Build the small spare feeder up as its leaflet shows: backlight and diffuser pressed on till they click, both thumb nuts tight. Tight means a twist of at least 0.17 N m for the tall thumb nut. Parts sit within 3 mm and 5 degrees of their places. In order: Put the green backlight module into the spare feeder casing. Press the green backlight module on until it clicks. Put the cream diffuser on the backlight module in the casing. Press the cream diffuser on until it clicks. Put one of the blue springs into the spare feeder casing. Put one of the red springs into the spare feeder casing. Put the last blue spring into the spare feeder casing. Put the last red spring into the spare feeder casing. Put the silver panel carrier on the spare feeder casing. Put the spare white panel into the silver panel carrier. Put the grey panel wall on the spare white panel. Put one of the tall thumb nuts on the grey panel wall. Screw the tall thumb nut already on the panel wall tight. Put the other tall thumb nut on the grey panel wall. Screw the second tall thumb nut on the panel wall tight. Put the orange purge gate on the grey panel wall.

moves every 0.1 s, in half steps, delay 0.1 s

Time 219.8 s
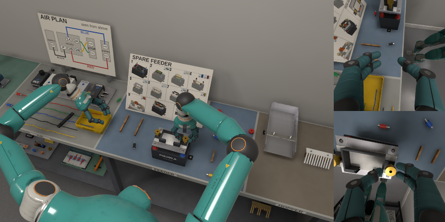C549 R514757433500600500600500500028t500477646i512523647m488522647e552685370 L424748458561578485475500403037t500527645i512473647m488474647e344711408

R501498498497392501500
R501502498497394501500
R503500499500394500500e509510499
R503500499500392500500
R503498499499392502500
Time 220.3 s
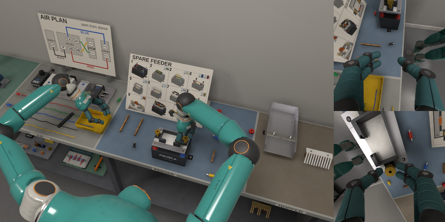C549 R515757432500600500546500589028t500477646i512523647m488522647e555689371 L424749458561578484475500403037t500527645i512473647m488474647e344711408

R500498500499396502500
R502502501500416500500e502506501
R500502500500442500500
R500498500500470500500
hold
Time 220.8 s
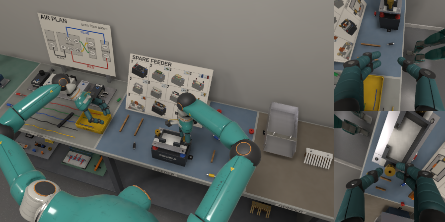C549 R515757432500600500482500598028t500477646i512523647m488522647e556691370 L424748459561578485475500403037t500527645i512473647m488474647e344711408

R500500500
hold
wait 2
Rt500506500i500495500m500494500
hold
Rt500506500i500495500m500494500
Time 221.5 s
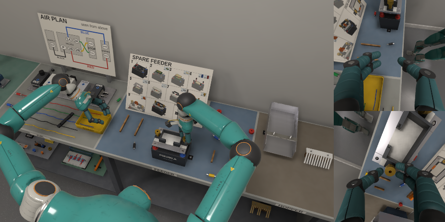C549 R515757432500600500481500598021t500481646i512519647m488518647e556691370 L424748458561578485475500403037t500527645i512473647m488474647e344711408

Rt500506500i500495500m500494500
Rt500501499i500495500m500499499
Rt500503499i500499500m500497499
Rt500509496i500495498m500493497
Rt500516494i500491496m500488496
Rt500517493i500489496m500487495
hold
R500500500500510500500i500490496
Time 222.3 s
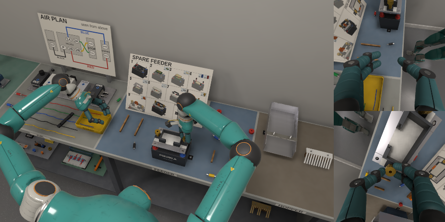C549 R515757432500600500481500598015t500484646i512516646m488516647e556691370 L424748458561578485475500403037t500527645i512473647m488474647e344711408

R500500500500530500500
R500500500500556500500
R497500501500584500500
R497500501500602500500t500513495i500492497m500489496
R497500501501608498500e492482500
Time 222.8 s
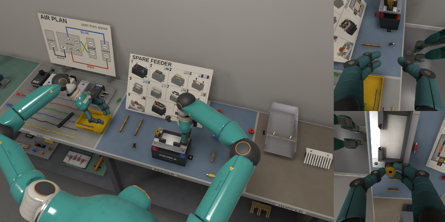C549 R515757432500600500540500592015t500484646i512516646m488516647e555690370 L424748458561578485475500403037t500527645i512473647m488474647e344711408

R499500502501608498500t500515494i500491497m500488496
R499500502500610500500t500516493i500489496m500486495
R499502502502610501500t500518492i500488495m500485494
R499502502502610501500e490482499
R499500502500608500500
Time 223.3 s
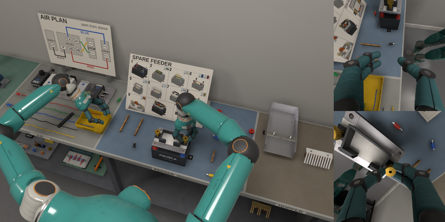C549 R515757433500600500597500524014t500484645i512516646m488516647e553687371 L424748458561578485475500403037t500527645i512473647m488474647e344711408

R501500503500608500500
R501502503501610498500
R501500503501610498500
R502500501500608500500e490480499
R502500501502608501500
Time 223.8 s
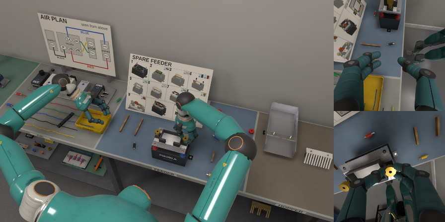C549 R515757433500600500572500431014t500484645i512516646m488516647e551683370 L424748458561578484475500403037t500527645i512473647m488474647e344711408

R502502501501608498500
R502500501500608500500
R502500501500608500500e486478498
R502502501501610498500
R502500501501610498500
